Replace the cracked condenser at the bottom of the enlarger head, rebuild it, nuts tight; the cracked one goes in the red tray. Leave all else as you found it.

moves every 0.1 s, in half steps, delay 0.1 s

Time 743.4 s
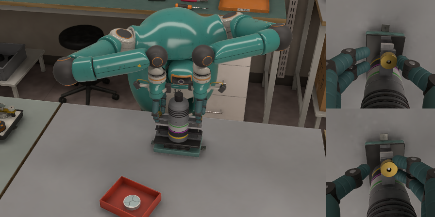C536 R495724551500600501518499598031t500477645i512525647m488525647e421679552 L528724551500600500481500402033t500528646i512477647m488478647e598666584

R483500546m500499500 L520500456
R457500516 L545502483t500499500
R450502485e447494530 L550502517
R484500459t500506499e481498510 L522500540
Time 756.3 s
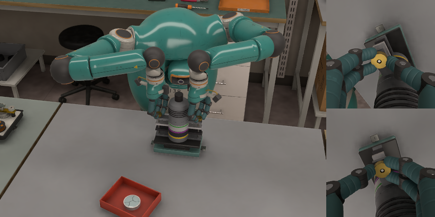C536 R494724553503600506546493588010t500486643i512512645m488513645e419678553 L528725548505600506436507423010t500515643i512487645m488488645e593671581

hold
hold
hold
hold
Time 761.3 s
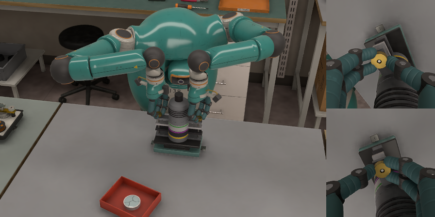C536 R494724553503600506547493588010t500486643i512512645m488513645e418678553 L528725548505600506436507423010t500515643i512487645m488488645e593671581

R502496504486496505500t500502500i500499500m500499500 L504496504489496509500t500498500i500502500m500501500e529492511
R502496504488470505500t500499500i500501500m500501500 L502498504493470507500t500501500i500499500m500499500
R500498502496444502500t500498499i500503500m500503500 L502498502496444502500t500502499i500497500m500497500
R500498502500432500500t500498499i500504500m500504500 L500500502500430500500t500502499i500496500m500496500
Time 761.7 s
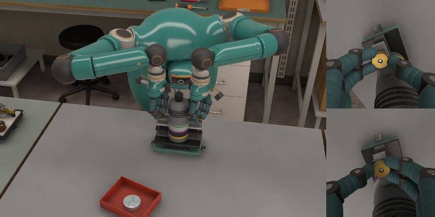C536 R494724553500600500538500592014t500483645i512513645m488514645e420677552 L529724549500600501443501418014t500518645i512487645m488487646e596670582

R500500502500428500500 L500500500502428500500t500502499i500496500m500496500
R500500500500428500500m500502500e502504498 L500498500502428500500i500497500
R500500500502434500500t500500499 L500500500502434500500
R502500500506458501500 L500502500508460499500
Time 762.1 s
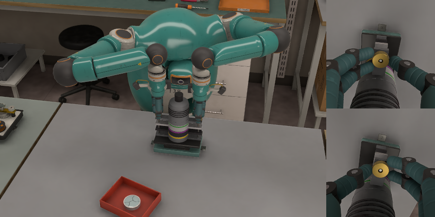C536 R494724554500600500486500599020t500480644i512517645m488518645e421679551 L529724549500600500493500400021t500521644i512483645m488483645e597667583

R502502498512484503500 L500500498512486501500
R500502498510498503500 L500502498510498501500
Li500498500m500498500
Rt500499501i500503500m500502500 Lt500500501m500497501
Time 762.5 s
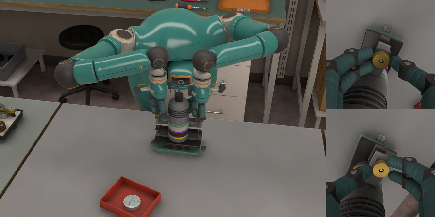C536 R494724553498600507468493594020t500480643i512517645m488518645e422681550 L529725549499600507511507401021t500521644i512482645m488482646e595668582

Rt500497502i500504501m500503501 Lt500502501i500497501m500497501
Rt500499502i500499501m500499501 Lt500500502i500502501m500502501
Rt500509501i500491501m500491501 L500500498t500491501i500509501m500510500
R500500498500502500500t500503500i500499500m500499500 Lt500497499i500502499m500503499
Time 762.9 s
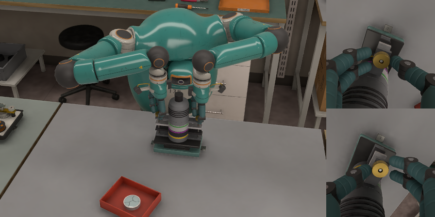C536 R494724554498600507468493595025t500478645i512520646m488520646e422681550 L529725549499600507511507401025t500522645i512480646m488480646e595668582

Rt500515494i500490496m500489496 L500498498500502500500t500484493i500512495m500513495
R500500500t500526486i500482491m500481491 Lt500473484i500519490m500520490
R500500500500502500500t500534478i500474487m500473486 Lt500466479i500526487m500526486
R500498502500504500500t500532480i500476488m500475487 L500498502500504500500m500525487
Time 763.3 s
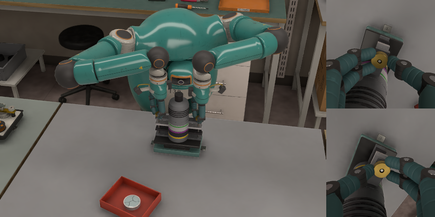C536 R494724553498600507469493595012t500485644i512513645m488514645e422681550 L529725548499600507510507401012t500516644i512486645m488487645e595668582

R498498502500516500500t500532480i500475488m500474487 L500498502500516500500t500468481i500525488
R498498502500528500500 L500496502500528500500
R498498502500534502500i500476488 L498496502498536500500
R498498502500534502500 L500498502498536500500i500526487
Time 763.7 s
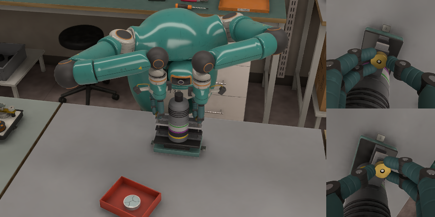C536 R494724553499600507480493598010t500486643i512512644m488514645e422681551 L529725548500600507500507400010t500515643i512486645m488488645e595669582

R500500502500488498500 L500500502500488500500
hold
hold
hold
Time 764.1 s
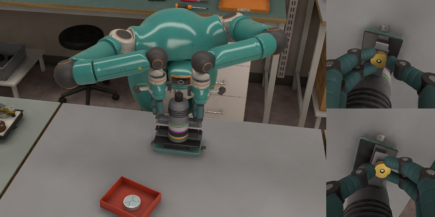C536 R494724553499600507480493598010t500486643i512512645m488513645e422681551 L529725548500600507499507400010t500515643i512486645m488489644e594669582

hold
R500498502500516502500
R500496502500532502500
R498496504500536502500i500476487m500473486 Lt500469481i500527485m500523488
R498496504500536500500
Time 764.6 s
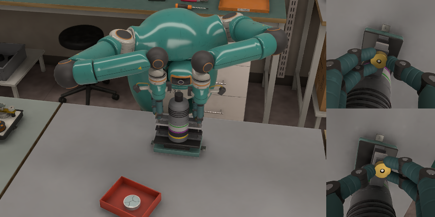C536 R494724553499600507491493599010t500486643i512512644m488514645e422681551 L529725548500600507499507400010t500515643i512486645m488489644e594669582

R500500502500492500500 L500500502500500500500
R500500502500478500500
hold
hold
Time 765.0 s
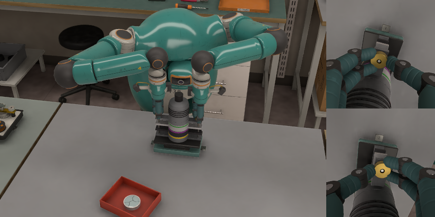C536 R494724553499600507494493600010t500486643i512512644m488513645e422681551 L529725548500600507499507400010t500515643i512486645m488489645e594669582

hold
R500498502t500524487i500482492m500480491 L500498502t500477488i500520491m500517492
R500492502t500507497i500495498m500494498 L500494502t500493497i500506498m500505498
R498474502t500499500i500501500m500501500 L500474502t500501500i500499500m500499500
R494454503498502500500t500498500i500502500m500502500 L506452499498502500500t500502500i500498500m500498500
R472442505496510500500t500498500i500504500m500503500 L528440497496508500500t500502500i500497500m500497500
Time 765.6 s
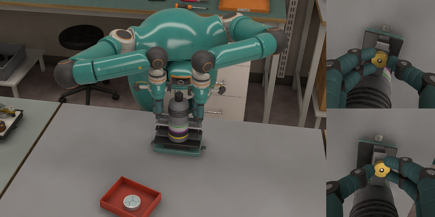C536 R494723553499600508494492600012t500484644i512512645m488514646e422680551 L529724548500600508499508400013t500517644i512486645m488488645e594668582

R449452509496518500500t500487501i500514501m500513501 L554454492496512500500t500512501i500488501m500486501
R425466514494524501500t500484502i500518502m500517501 L575466486494516501500t500516501i500484501m500482501
R415476517492526501500t500486501i500516501 L585476485492520501500t500514501i500486501m500484501
R427484516494522501500t500491501i500510501m500509500 L573484490494518501500t500508501i500491501m500490501
